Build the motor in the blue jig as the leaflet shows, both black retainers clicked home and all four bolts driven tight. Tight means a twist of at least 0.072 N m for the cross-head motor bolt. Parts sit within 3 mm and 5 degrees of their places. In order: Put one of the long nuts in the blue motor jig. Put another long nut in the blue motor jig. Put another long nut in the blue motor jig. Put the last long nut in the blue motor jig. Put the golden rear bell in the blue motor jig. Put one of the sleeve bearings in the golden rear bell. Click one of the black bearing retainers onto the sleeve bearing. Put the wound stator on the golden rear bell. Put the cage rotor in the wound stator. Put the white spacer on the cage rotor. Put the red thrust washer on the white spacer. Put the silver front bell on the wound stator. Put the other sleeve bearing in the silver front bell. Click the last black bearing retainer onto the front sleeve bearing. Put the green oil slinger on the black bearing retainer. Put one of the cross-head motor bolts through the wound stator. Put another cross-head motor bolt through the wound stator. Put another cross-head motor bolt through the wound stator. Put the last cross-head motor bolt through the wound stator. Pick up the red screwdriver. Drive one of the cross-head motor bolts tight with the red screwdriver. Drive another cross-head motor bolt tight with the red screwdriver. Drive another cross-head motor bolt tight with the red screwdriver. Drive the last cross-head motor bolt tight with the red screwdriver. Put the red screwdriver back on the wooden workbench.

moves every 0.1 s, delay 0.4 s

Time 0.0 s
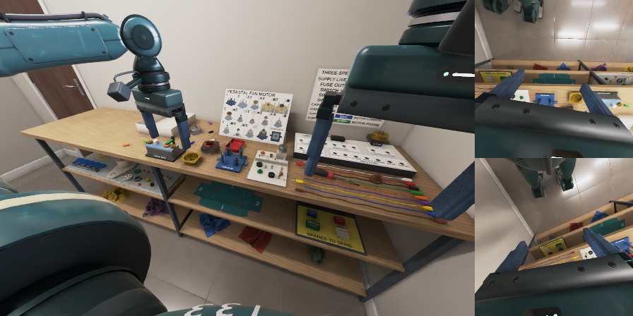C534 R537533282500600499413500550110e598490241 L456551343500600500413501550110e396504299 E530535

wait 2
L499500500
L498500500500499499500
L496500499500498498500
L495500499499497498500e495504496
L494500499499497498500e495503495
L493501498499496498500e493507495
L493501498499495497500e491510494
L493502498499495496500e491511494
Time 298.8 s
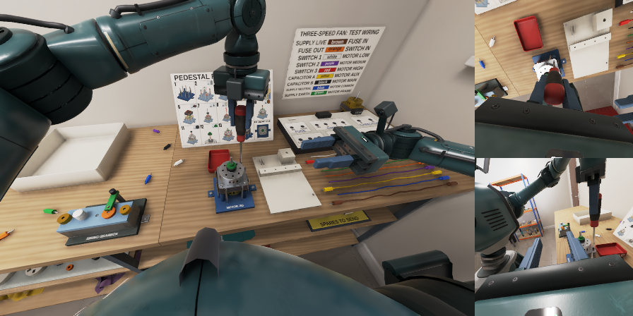C544 R538557312401500484484500599048e632539260 L503558339500600500591500459028e440516301 E490545

hold
L499501501500511500500
L499502501501521500500
L499503501501516500500
hold
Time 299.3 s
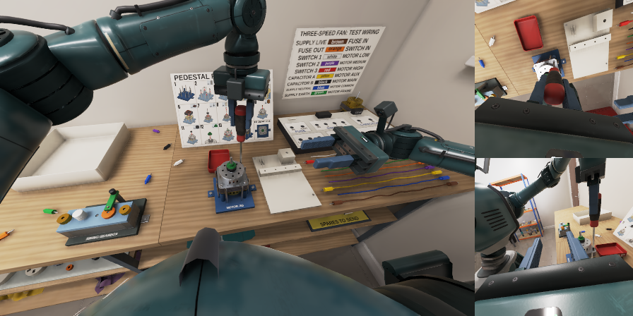C544 R538557312401500484484500599048e632539260 L503558339500600500594500466028e440516301 E490545

hold
L499496502e502494499
L499489502500497501500e503490497
L499485500501477501500e503488497
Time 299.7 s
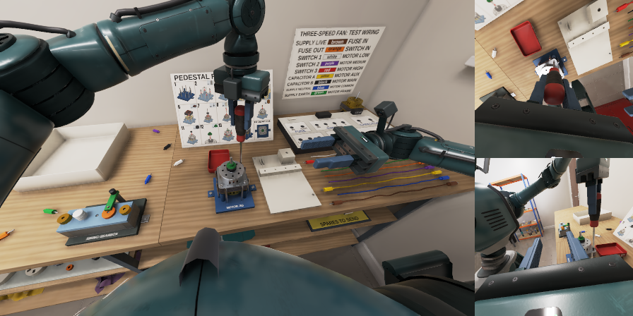C544 R538557312401500484484500599048e632539260 L503558339501600500586499448028e439518301 E490545

L500487497500454501500e501489496
L499490498499444500500e500489496
L499491498499443500500e500490496
L500491497500443500500e500490496
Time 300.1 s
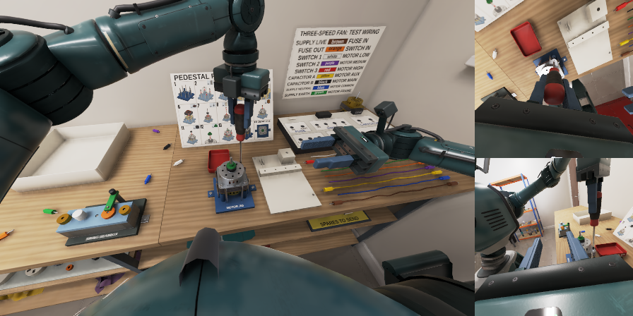C544 R538558312401500484484500599048e632539260 L503555340500600500589500454028e440514300 E490545

L500491496500442500500e500489496
L500493493499442500500e498489496
L501496490499442500500e497490496
L502498489500442500500e497489495
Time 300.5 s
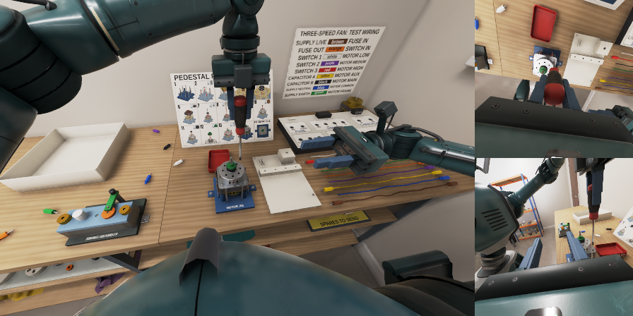C544 R538557312401500484484500599048e632539260 L503551339500600500594500533028e440510299 E490545

L503498488499443500500e498489495
L503498488499443500500e499488494
L503498488499442500500e499487493
L503499489499442500500e499486493
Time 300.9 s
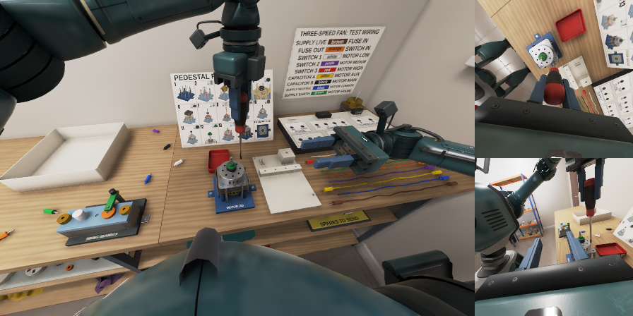C544 R538557312401500484484500599048e632539260 L503548335500600500535500594028e439505297 E490545

L503500489499442500500e500486492
L503501489500442500500e501486492
L503500489500442500500e502486491
L503500490499442500500e503484490
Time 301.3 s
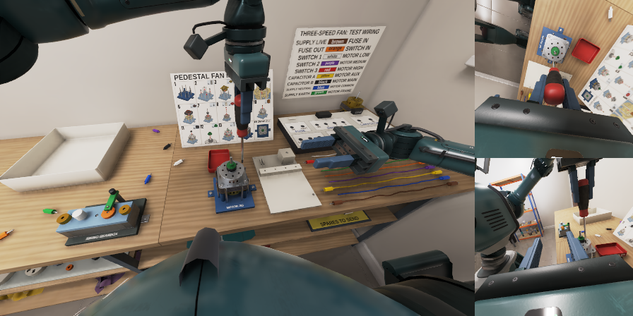C544 R538557312401500484484500599048e632539260 L504547330500600500452500587028e438499294 E490545

L503501491499443500500e505484489
L503503493499443500500e506485489
L502505496499442500500e507487490
L501506498500442500500e508487490
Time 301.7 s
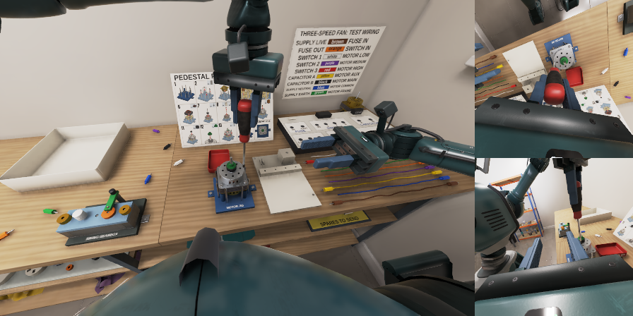C544 R538557312401500484484500599048e632539260 L506548326500600500402500519028e439493290 E490545

L501507498500443501500e509487489
L501506497500443500500e510487488
L501506498500446500500e510488488
L500507498499466500500
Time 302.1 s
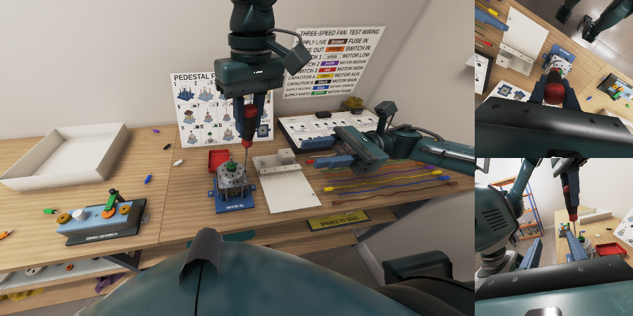C544 R538557312401500484484500599048e632539260 L506550323500600500422500438028e442487285 E490545

L500507499500488500500
L500505500
L500501500500500500500
L500500500
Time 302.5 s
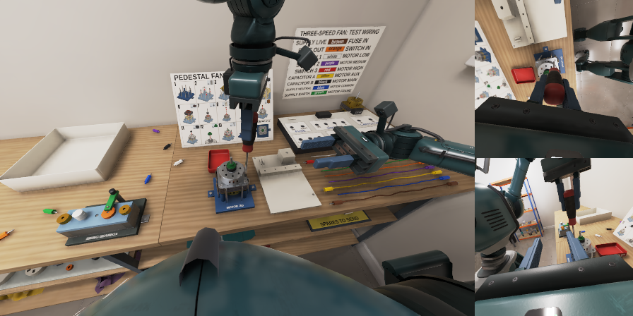C544 R538557312401500484484500599048e632539260 L507553322500600500490500400028e445482281 E490545

hold
hold
hold
L499501500500479500500
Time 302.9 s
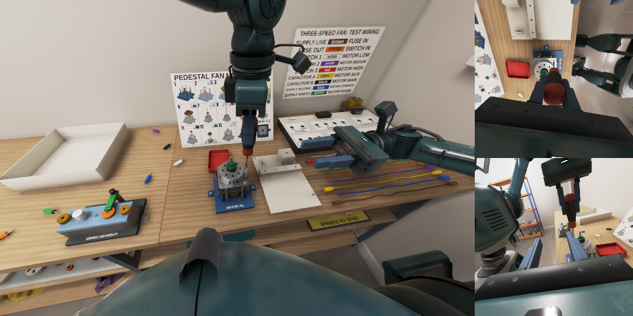C544 R538557312401500484484500599048e632539260 L507554322500600500495500400028e445483281 E490545

L499503501500461500500e510491491
L499503500500471500500
L500504500
L499506500
L500506500
L500504501
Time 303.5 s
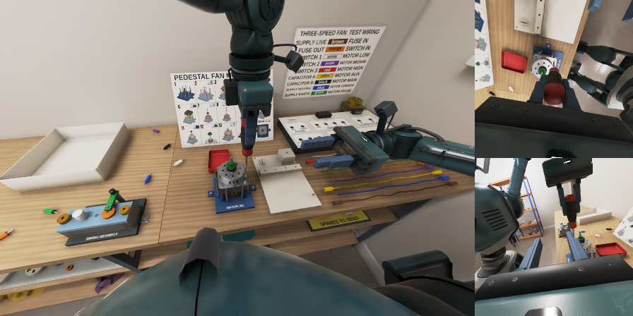C544 R538558312401500484484500599048e632539260 L506555322500600500529500404028e448480278 E490545

hold
hold
L501504500501524500500
L501504499501548500500e490511511
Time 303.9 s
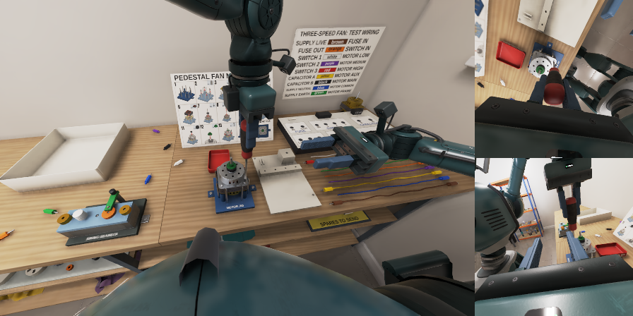C544 R538558312401500484484500599048e632539260 L506557322501600500532500405028e448481279 E490545

L501504499500557500500e489513513
L500504499500557500500e488515514
L500504499500558500500e487516514
L499504499500558500500e488516513
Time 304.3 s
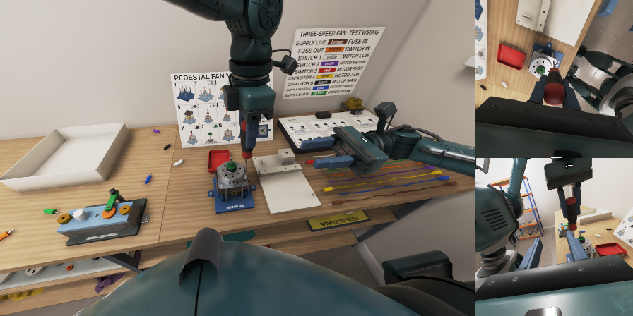C544 R538558312401500484484500599048e632539260 L507557322500600500509500400028e446483281 E490545

L499504500500558500500e489516512
L498504500500558500500e490516512
L498503500500558500500e491516511
L498503500500558500500
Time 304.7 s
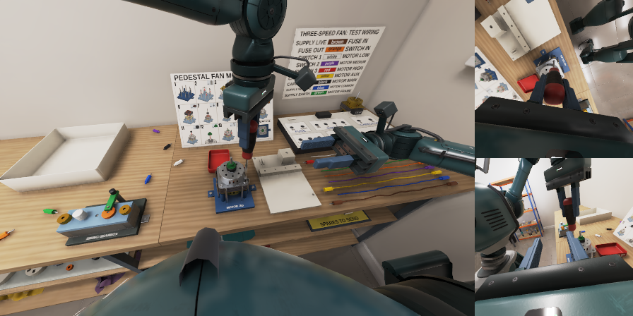C544 R538557312401500484484500599048e632539260 L507557321500600500431500428028e441489287 E490545

L498503500501558500500e493516509
L498503500501558500500
L498503501501558500500e495514508
L498503502500557500500
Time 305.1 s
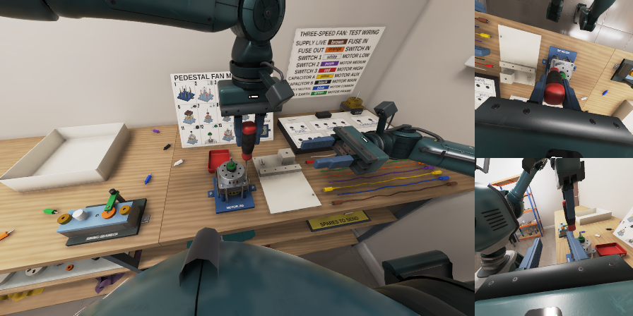C544 R538558312401500484484500599048e632539260 L506557321500600500400500505028e437496291 E490545

L498503502500557500500e496514507
L498503502501558500500
L498503502501558501500
L499503502501558501500e500513506
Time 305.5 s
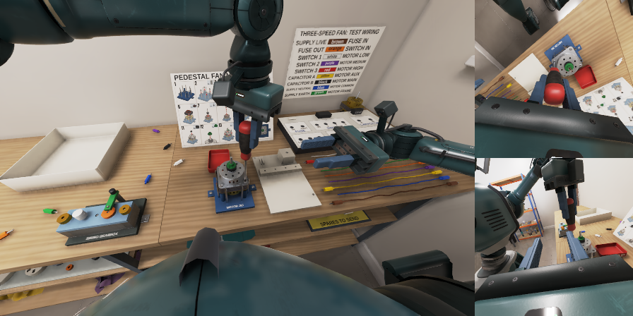C544 R538557312401500484484500599048e632539260 L506557321500600500438500579028e435502295 E490545

L499503502501558501500
L499503502501558501500e500511504
L499503502501558501500
L499503502501554501500e501509504
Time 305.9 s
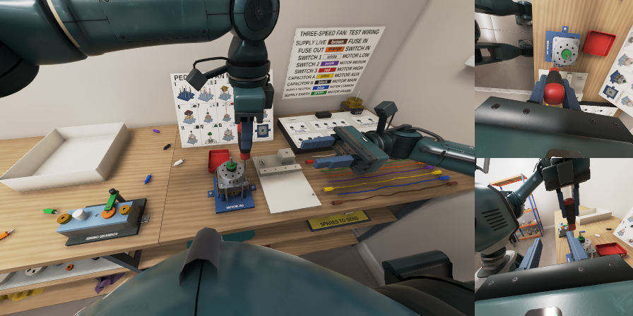C544 R538557312401500484484500599048e632539260 L506557321500600500519500598028e434507297 E490545

L499503502501534501500
hold
hold
L499503501501501501500
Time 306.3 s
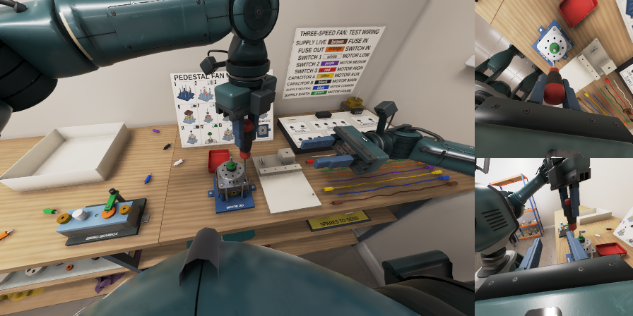C544 R538557312401500484484500599048e632539260 L506557322501600500586500550028e434512299 E490545

hold
hold
L499499501
L499496501500496501500
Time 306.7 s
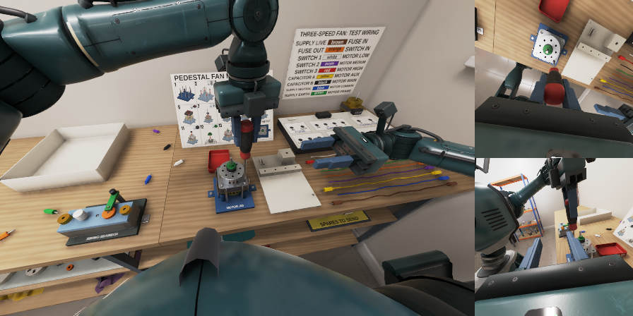C544 R538558312401500484484500599048e632539260 L506557322501600500595499533028e434513299 E490545

L499495501500476501500
L499497499500455501500e500490496
L500499498500446500500
L500499498500444500500e499487494
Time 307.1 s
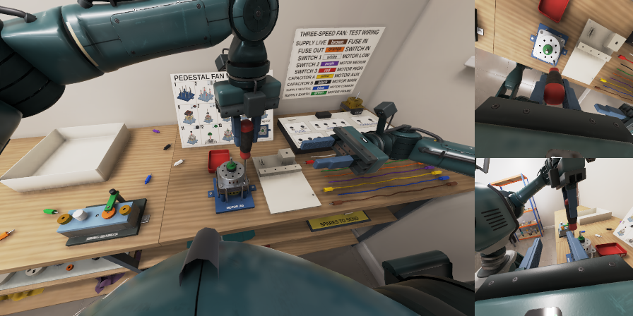C544 R538558312401500484484500599048e632539260 L505557322500600500594500534028e434512299 E490545

L500499499500443500500
L501500499499443500500e501487494
L501500498499443500500
L501500499500443500500
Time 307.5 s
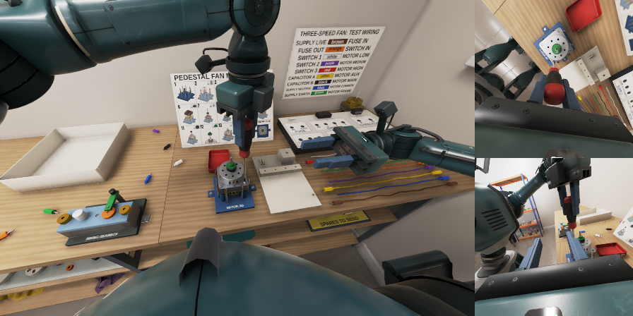C544 R538557312401500484484500599048e632539260 L505556321500600500546500589028e434507297 E490545

L501500499500443500500e503486493
L502500499499443500500
L502499500499443500500e505485492
L502500500500443500500
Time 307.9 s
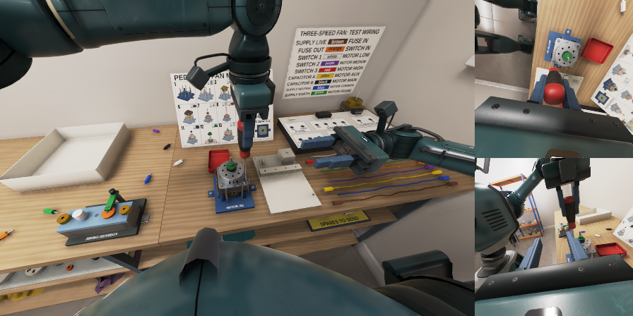C544 R538557312401500484484500599048e632539260 L505556321500600500462500593028e435502295 E490545

L501500500500443500500
L501500500500444500500e507485490
L501500501500444500500
L502499501500443500500e509485489
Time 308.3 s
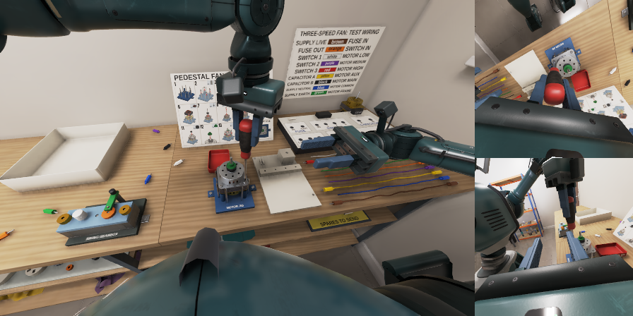C544 R538557312401500484484500599048e632539260 L506556321500600500405500532028e437496292 E490545

L501499501499443500500
L500500501500443500500e510485488
L500500502500443500500
L500500501500443500500e512486487
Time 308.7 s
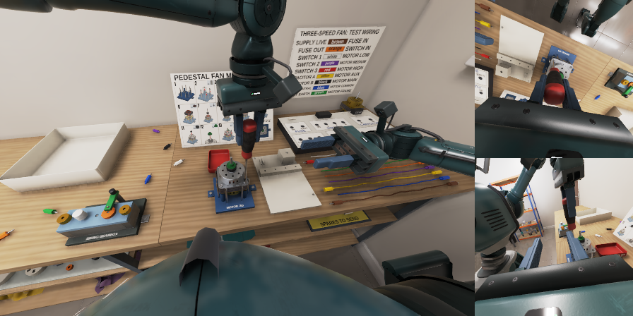C544 R538557312401500484484500599048e632539260 L507556321500600500414500450028e440490287 E490545

L500500501499443500500
L499500501500447500500e513488487
L499503501500467500500
L500506500500493500500
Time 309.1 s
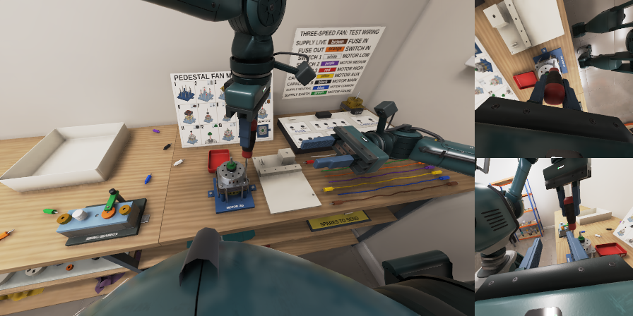C544 R538557312401500484484500599048e632539260 L507556322500600500482500402028e445484282 E490545

L500505500500522500500
L501503499501545500500e490510511
L500503499501556500500
L500503499500558500500e488514514
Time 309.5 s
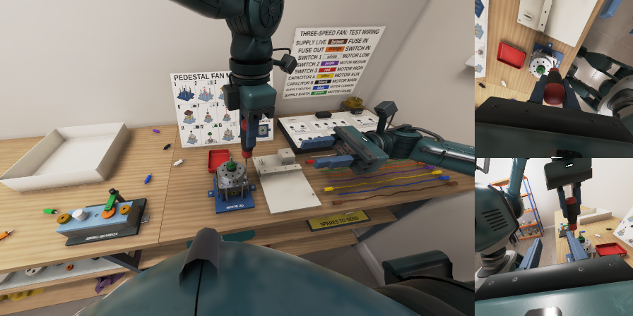C544 R538557312401500484484500599048e632539260 L506557322500600500530500405028e448481279 E490545

L499503500500558500500
L499503500500558500500e489515513
L499503500500558499500
L499503499500559500500e490516511
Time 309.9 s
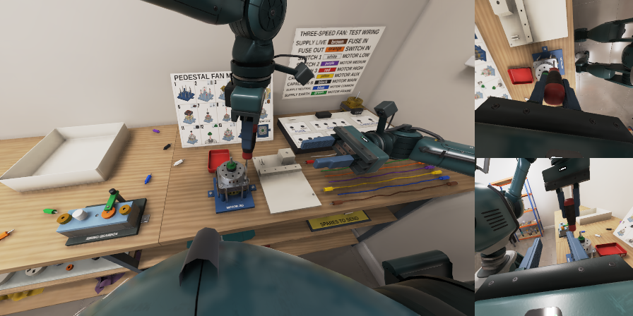C544 R538557312401500484484500599048e632539260 L507557322500600500458500409028e443486284 E490545

L499503499501559500500
L498503500501558500500e492515509
L498503501500558500500
L498503501500558500500e493516509
